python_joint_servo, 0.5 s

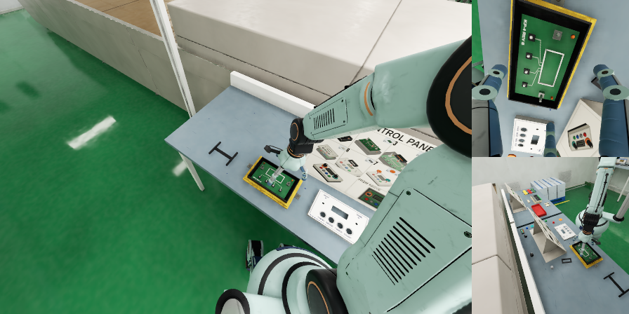R joints -9 14 129 -3 30 56, 344 56 933, -1 -1 -100, 71 -70 0, 142, tips 0 -82 147, 71 41 147, -71 41 147. Torso joints 285. Base. Camera 39 218 1520, 51 6 -86, 12 -99 0
arm.servo_j([-0.160, 0.244, 2.256, -0.049, 0.527, 0.978])
arm.gripper.move(0.142)
arm.move_thumb(0.000, -0.082, 0.147)
arm.move_index(0.071, 0.041, 0.147)
arm.move_middle(-0.071, 0.041, 0.147)
torso.move(0.285)
base.move(0.000, 0.000, 0.000)

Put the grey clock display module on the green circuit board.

arm.servo_j([-0.161, 0.255, 2.256, -0.047, 0.524, 0.979])
arm.move_index(0.071, 0.041, 0.146)
torso.move(0.290)
